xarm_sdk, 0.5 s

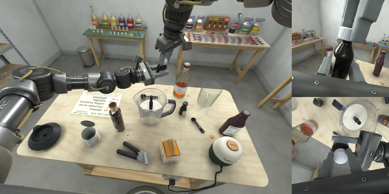R 629 -34 377, 16 11 -98, -74 67 -4, 30. L 649 -40 313, 44 -90 -3, -88 -42 -19, 34. Base. Head 5 49. Camera 128 7 692, 66 6 -75, 9 -100 0
right.set_servo_cartesian([628.7, -33.5, 376.8, -177.4, 11.0, -132.0])
right.set_gripper_position(235)
left.set_servo_cartesian([648.6, -40.4, 313.0, -99.1, -78.9, -145.1])
left.set_gripper_position(261)
base.move(0.0, 0.0, 0.0)
head.move(4.9, 48.6)

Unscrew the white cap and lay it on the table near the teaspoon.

right.set_servo_cartesian([627.3, -32.9, 377.2, -169.5, 3.8, -73.0])
right.set_gripper_position(176)
left.set_servo_cartesian([648.3, -41.3, 313.0, -99.9, -78.9, -145.3])
left.set_gripper_position(202)
